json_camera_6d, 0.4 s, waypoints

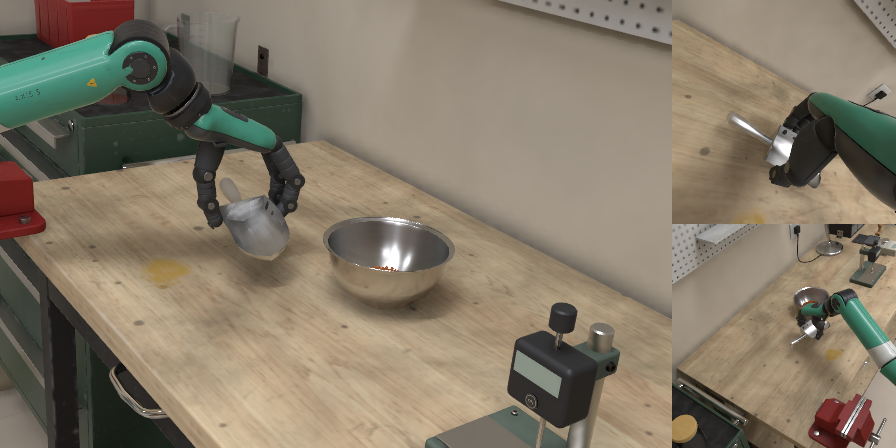R -123 -20 1274, 2 91 42, 93 -17 32, 64, tips 22 14 153, 30 98 155, 6 99 154. Camera 561, 7 -92 -39
{"arm": {"position": [-0.123, -0.020, 1.274], "rotation": [-0.367, -0.385, 0.847, 0.930, -0.174, 0.324], "gripper": 0.064, "thumb": [0.022, 0.014, 0.153], "index": [0.030, 0.098, 0.155], "middle": [0.006, 0.099, 0.154]}}

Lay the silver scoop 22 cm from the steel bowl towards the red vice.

{"arm": {"position": [-0.078, -0.035, 1.343], "rotation": [-0.431, -0.382, 0.817, 0.902, -0.206, 0.379], "gripper": 0.049, "thumb": [0.022, 0.026, 0.152], "index": [0.030, 0.089, 0.154], "middle": [0.006, 0.094, 0.154]}}
